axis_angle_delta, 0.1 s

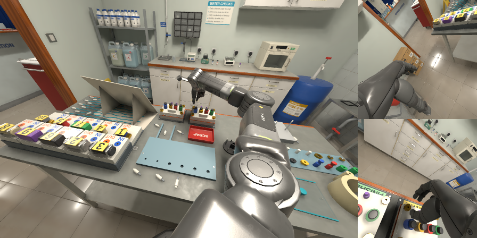R 453 -675 123, 0 0 -100, 33 -95 0, 29, tips 15 25 124, 24 68 126, 6 68 125, -10 40 66, -21 39 60. L 260 522 386, 0 0 -100, -100 0 0, 96, tips 15 12 123, 21 -106 124, 4 -106 125, -13 -107 122, -28 -104 102. Base. Head -48 38. Camera 71 -64 537, 50 -59 -63, -74 -67 3

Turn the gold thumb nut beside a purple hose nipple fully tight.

right position: 0.1 0.1 -0.4; rotation: 0.11 -0.60 0.79 0.3; thumb: 0.0 0.0 0.0; index: 0.0 0.0 0.0; middle: 0.0 0.0 0.0; ring: 0.0 0.0 0.0; little: 0.0 0.0 0.0
left position: -0.1 0.0 0.0
base: 0.0 0.0 0.0
